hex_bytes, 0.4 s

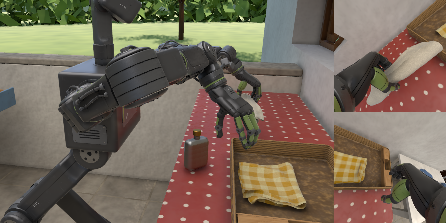R 176 330 732, -1 100 0, 80 1 -60, 70, tips 15 4 124, 21 89 126, 4 89 125, -13 90 121, -28 92 108. L 355 403 1265, 3 100 -1, -98 3 21, 42, tips 17 -5 124, 21 -63 126, 4 -60 128, -13 -57 122, -28 -54 109. Base. Camera 565, 0 33 94, 100 -1 0

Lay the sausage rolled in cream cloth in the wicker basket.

801804802800800800451800800800800800800800800800800800800800800800C145F781F8297F1872B8D80080080080180C7FD800800800800800800800800800800800800
